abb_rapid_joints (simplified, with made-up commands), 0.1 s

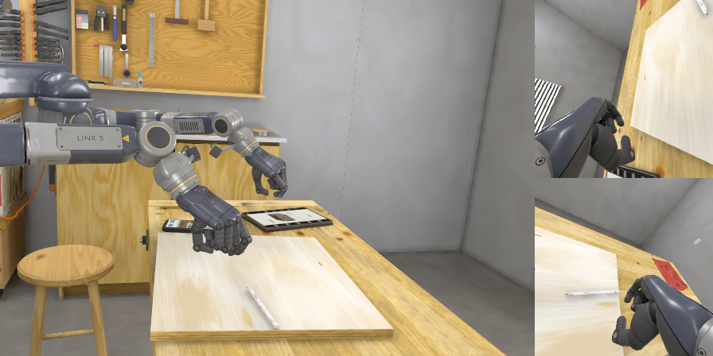R joints -4 95 -94 57 66 -60 56, 630 119 130, 5 8 -100, 97 24 7, 15, tips 17 25 106, 17 66 107, 6 44 74, -10 40 66, -21 39 60. L joints 91 86 -83 88 74 -53 -12, 487 556 132, 10 33 -94, -99 8 -7, 9, tips 17 -29 105, 18 -62 105, 6 -43 72, -10 -40 65, -21 -39 59. Torso joints 549. Camera 1112 -571 468, -49 85 -21, 86 51 7
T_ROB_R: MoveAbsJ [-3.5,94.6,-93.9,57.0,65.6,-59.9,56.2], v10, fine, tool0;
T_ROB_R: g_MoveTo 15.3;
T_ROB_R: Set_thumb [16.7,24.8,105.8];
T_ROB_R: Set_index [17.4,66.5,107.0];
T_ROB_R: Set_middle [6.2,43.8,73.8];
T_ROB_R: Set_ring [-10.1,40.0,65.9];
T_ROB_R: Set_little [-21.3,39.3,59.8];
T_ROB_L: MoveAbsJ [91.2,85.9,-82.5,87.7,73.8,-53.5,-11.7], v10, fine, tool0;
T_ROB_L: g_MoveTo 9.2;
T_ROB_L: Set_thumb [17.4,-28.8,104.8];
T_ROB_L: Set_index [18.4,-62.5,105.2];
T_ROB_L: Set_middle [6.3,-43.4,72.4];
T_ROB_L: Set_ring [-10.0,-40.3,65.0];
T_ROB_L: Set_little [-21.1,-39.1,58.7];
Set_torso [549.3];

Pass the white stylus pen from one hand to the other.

T_ROB_R: MoveAbsJ [-5.2,91.4,-93.9,53.3,66.3,-52.9,46.3], v200, fine, tool0;
T_ROB_R: g_MoveTo 14.7;
T_ROB_R: Set_thumb [16.8,24.8,106.1];
T_ROB_R: Set_index [16.6,69.1,107.9];
T_ROB_R: Set_middle [6.2,43.3,74.2];
T_ROB_R: Set_ring [-9.6,40.1,66.2];
T_ROB_R: Set_little [-20.5,39.2,60.0];
T_ROB_L: MoveAbsJ [91.3,84.2,-79.5,85.4,85.5,-53.6,-24.3], v150, fine, tool0;
T_ROB_L: g_MoveTo 16.2;
T_ROB_L: Set_thumb [17.0,-24.9,106.2];
T_ROB_L: Set_index [17.3,-68.8,107.4];
T_ROB_L: Set_middle [6.2,-43.9,74.3];
T_ROB_L: Set_ring [-10.0,-40.2,65.9];
T_ROB_L: Set_little [-21.0,-39.1,59.6];
Set_torso [551.4];
